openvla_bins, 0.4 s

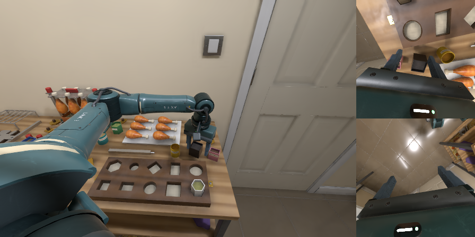R 499 198 57, 0 82 57, -83 -32 46, 110. L 80 125 581, -1 84 55, -87 -28 40, 67. Base. Head 34 34. Camera 526, 0 -82 -57

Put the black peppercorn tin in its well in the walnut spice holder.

128 128 128 128 128 128 255 131 118 167 129 125 126 156 128 128 128 128 128
